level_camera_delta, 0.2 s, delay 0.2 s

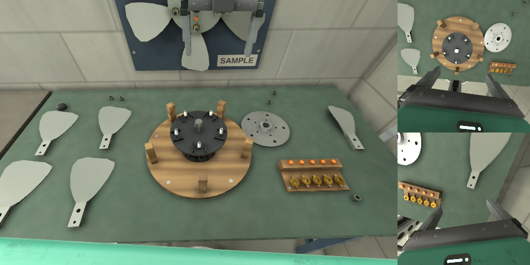R 571 403 341, -17 99 4, 90 14 42, 110. L 39 175 368, 0 100 0, 100 0 -5, 110. Base. Head 3 50. Camera 532, 0 77 64, 100 0 0

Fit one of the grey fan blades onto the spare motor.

R500513525493532491500 L500500500 E499500
